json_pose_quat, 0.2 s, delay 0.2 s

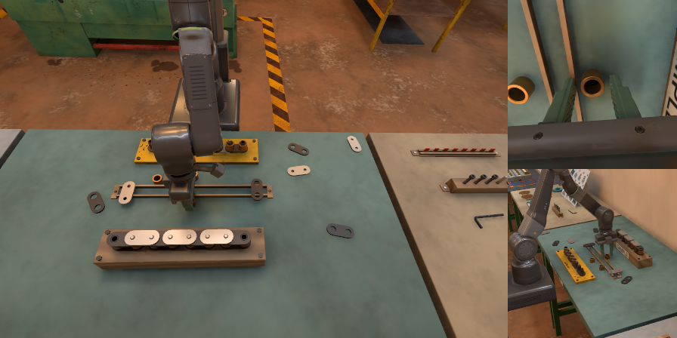R 495 3 26, 0 0 -100, 100 1 0, 39. Base. Camera 837 140 626, -60 5 -80, 2 100 5
{"arm": {"position": [0.495, 0.003, 0.026], "rotation": [0.001, 0.703, 0.712, -0.001], "gripper": 0.039}, "base": [0.000, 0.000, 0.000]}

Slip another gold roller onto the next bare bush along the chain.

{"arm": {"rotation": [0.000, 0.703, 0.712, -0.001], "gripper": 0.000}}
